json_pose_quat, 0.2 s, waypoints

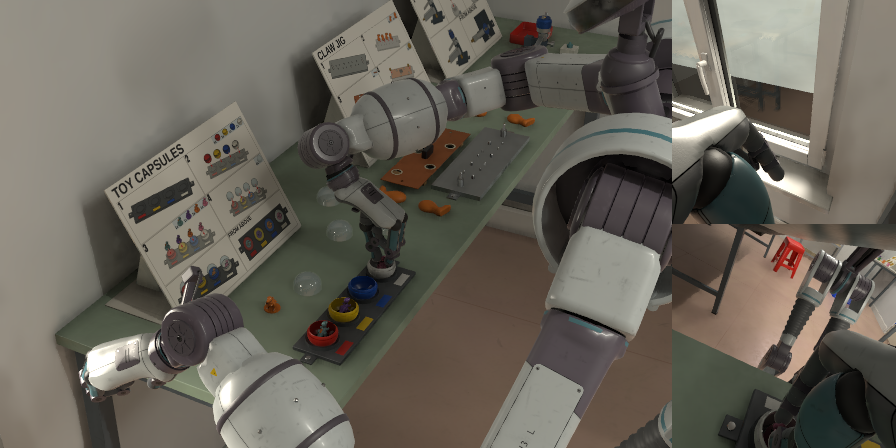R 547 -206 50, -3 -4 -100, -98 19 2, 0, tips 21 45 153, 24 70 155, 9 55 82. L 715 401 136, 30 -39 -87, -79 -62 0, 40, tips 22 -17 153, 22 -99 155, 8 -54 92. Camera -47 1286 1113, 36 -77 -53, -91 -42 -1
{"right": {"position": [0.547, -0.206, 0.050], "rotation": [0.022, 0.635, -0.772, 0.006], "gripper": 0.000, "thumb": [0.021, 0.045, 0.153], "index": [0.024, 0.070, 0.155], "middle": [0.009, 0.055, 0.082]}, "left": {"position": [0.715, 0.401, 0.136], "rotation": [0.115, 0.869, -0.423, 0.230], "gripper": 0.040, "thumb": [0.022, -0.017, 0.153], "index": [0.022, -0.099, 0.155], "middle": [0.008, -0.054, 0.092]}}

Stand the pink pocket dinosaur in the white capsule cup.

{"right": {"position": [0.547, -0.207, 0.048], "thumb": [0.021, 0.043, 0.153], "index": [0.024, 0.071, 0.155]}, "left": {"position": [0.716, 0.401, 0.136], "middle": [0.009, -0.055, 0.092]}}
